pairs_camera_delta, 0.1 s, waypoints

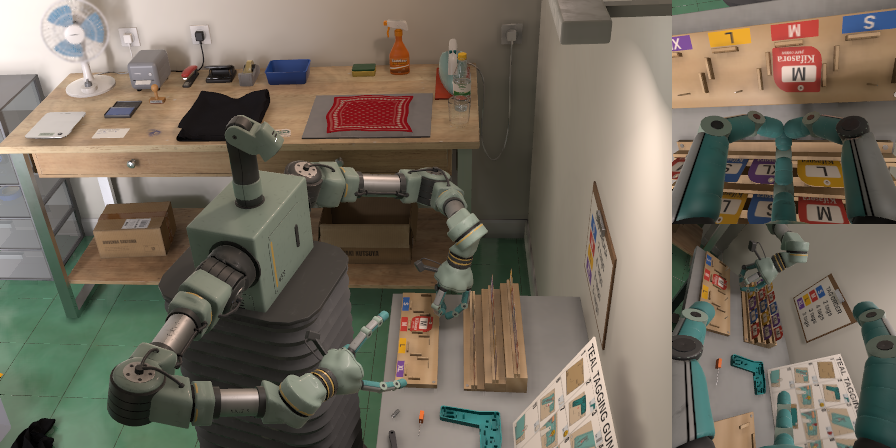R 81 254 1618, 66 -28 70, 71 -9 -70, 142, tips 0 -82 147, 71 41 147, -71 41 147. L 271 223 2023, -17 86 48, -31 -51 80, 4, tips 0 9 133, 9 -5 133, -10 -6 146. Base. Camera 1383, -8 -83 -55

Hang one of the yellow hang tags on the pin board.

R: position x=+0 y=+0 z=+0 rotation rx=-0.1 ry=+0.0 rz=+0.0 | L: position x=+21 y=-21 z=-1 rotation rx=-1.4 ry=+9.6 rz=-18.9 grip=-1 thumb thumb_x=+0 thumb_y=+1 thumb_z=-1 index index_x=+0 index_y=+0 index_z=-1 middle middle_x=+0 middle_y=+1 middle_z=-1 | base forward=+0 left=+0 turn_left=+0.0
